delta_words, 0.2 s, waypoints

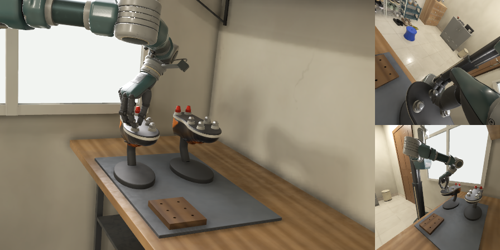R -115 330 1271, 1 100 0, -68 1 -73, 11, tips 14 33 124, 23 60 125, 6 59 125, -10 43 56, -22 42 51. Base. Camera 533, 2 25 97, 100 -10 0

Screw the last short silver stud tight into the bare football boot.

R left 2 down 1 near 1 cw 27 close 11t503513496i499494498m500497499r500500500l500500500 B500500500
